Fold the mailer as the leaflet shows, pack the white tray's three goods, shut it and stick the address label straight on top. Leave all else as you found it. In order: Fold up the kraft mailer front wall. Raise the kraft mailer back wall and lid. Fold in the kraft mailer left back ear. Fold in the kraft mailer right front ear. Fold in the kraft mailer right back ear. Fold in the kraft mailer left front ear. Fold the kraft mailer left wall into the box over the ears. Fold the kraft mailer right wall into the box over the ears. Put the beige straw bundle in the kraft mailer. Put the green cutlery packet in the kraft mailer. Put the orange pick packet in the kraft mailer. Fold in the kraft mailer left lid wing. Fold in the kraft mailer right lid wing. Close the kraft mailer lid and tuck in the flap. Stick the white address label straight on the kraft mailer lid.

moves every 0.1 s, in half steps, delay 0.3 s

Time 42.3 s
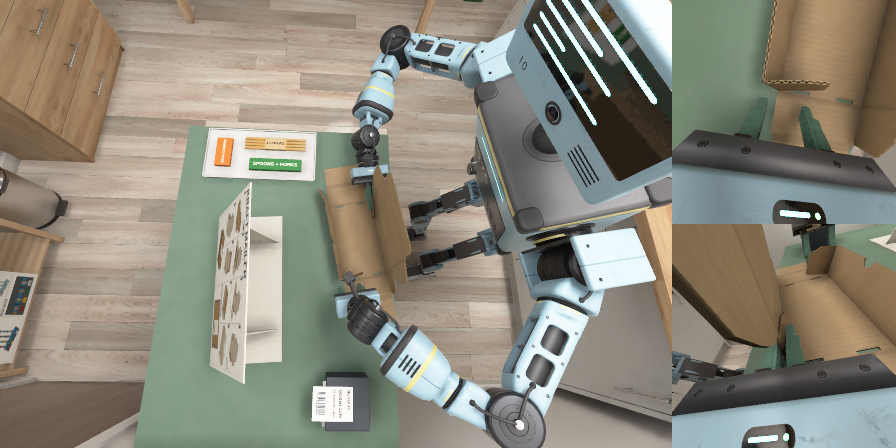C574 R541724323515530406401500484007e558690446 L524726260491590543599502516045e592659196

L591492479517500500500
L588492486520500500500
L581494496527500503500
L575498505532500504500
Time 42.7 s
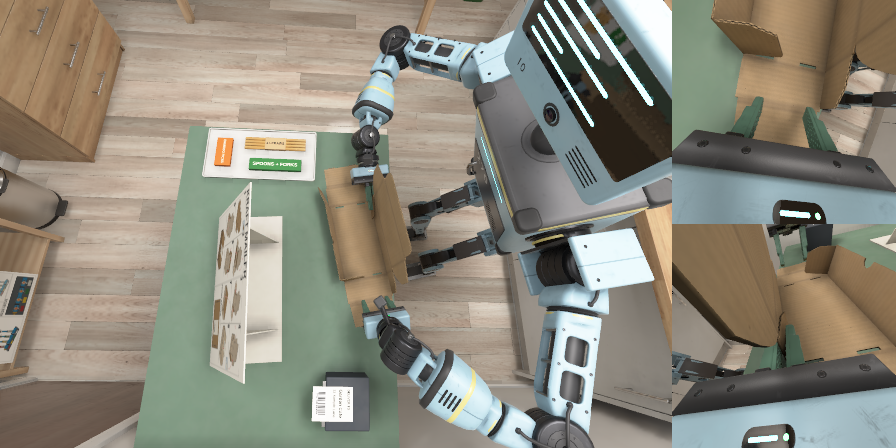C574 R541724323515530406401500484007e558690446 L543724253490584554599500517056e614661187

L561502516535502504500
L544502523535502504500
L525502529535500504500
L515502534536500506500
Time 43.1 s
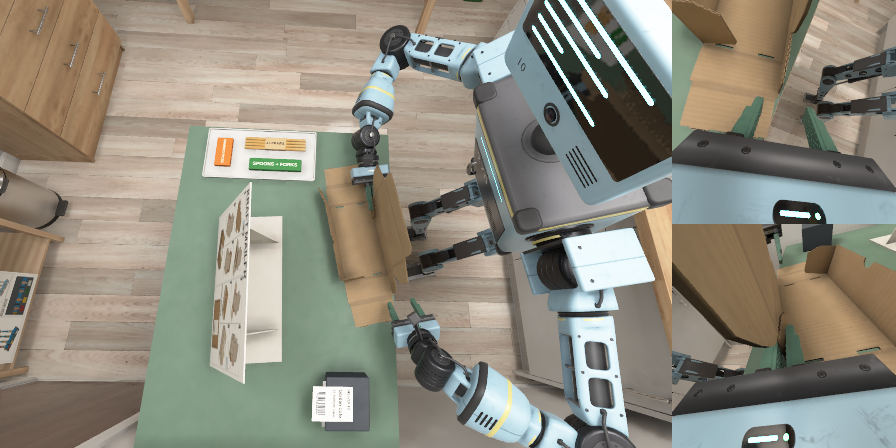C574 R541724323515530406401500484007e558690446 L559723254488569572599500516056e633662185

L504502536536500506500
L497502537533500505500
L495502531525500504500
L490502524518500502500e474508501
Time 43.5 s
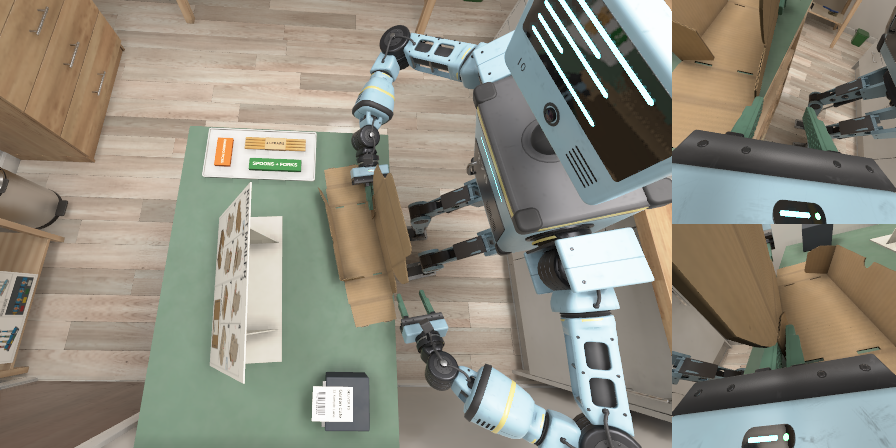C574 R541724323515530406401500484007e558690446 L563724263486543589599500516056e634664185

L466500525511500502500e454508504
L441500528
L438500540
L447500553
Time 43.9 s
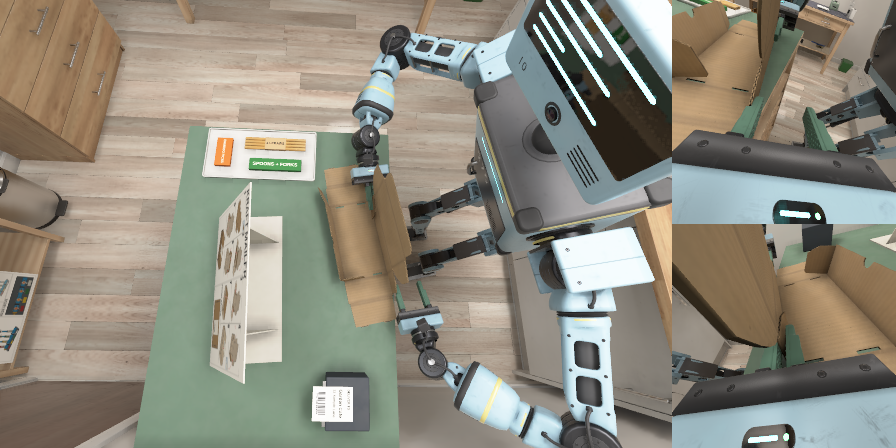C574 R541724323514530406401500485007e558690446 L558724268485532594599500516056e627667186

L460500564
L471500565
L487500544
L496500515
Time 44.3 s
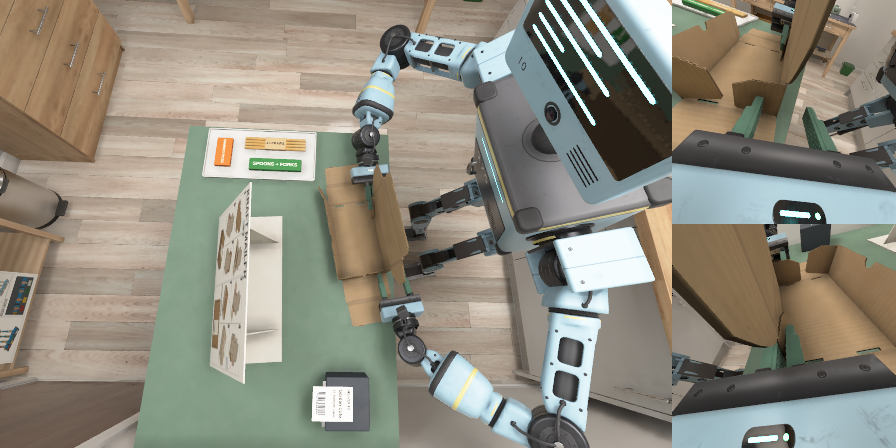C574 R541724323514530406401500485007e558690446 L548724278485532594599500516056e613670189

hold
L499500498500500500460
L499500498500500500460
L500500500500500500460
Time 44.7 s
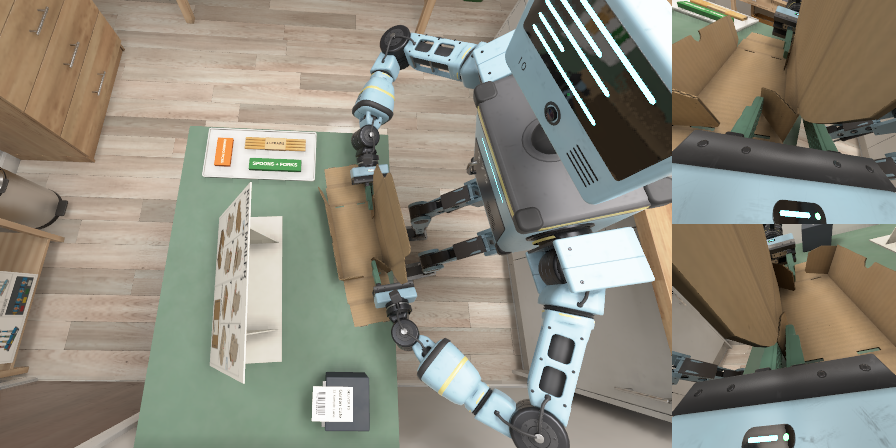C574 R541724323515530406401500485007e558690446 L546724284485532594599500516056e608672190

L502500499500500500463
hold
hold
L500500500
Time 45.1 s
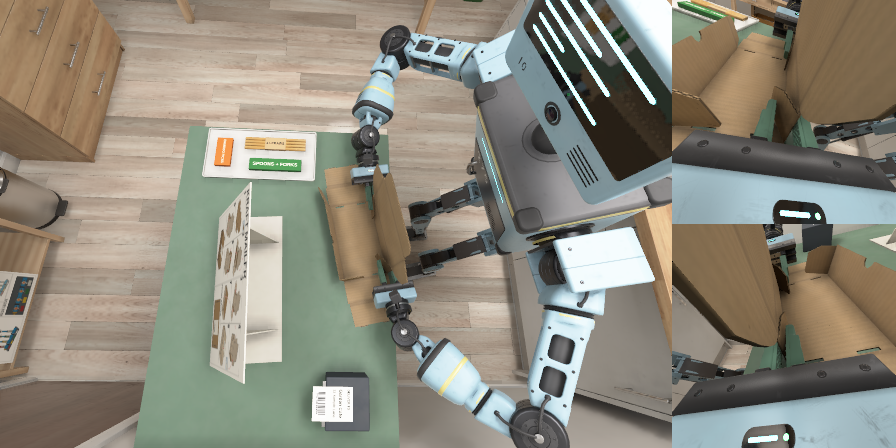C574 R541724323514530406401500486007e558690446 L546724284485532593599500516008e609672190

hold
hold
R503502500501496502527
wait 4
R500500500500498500500
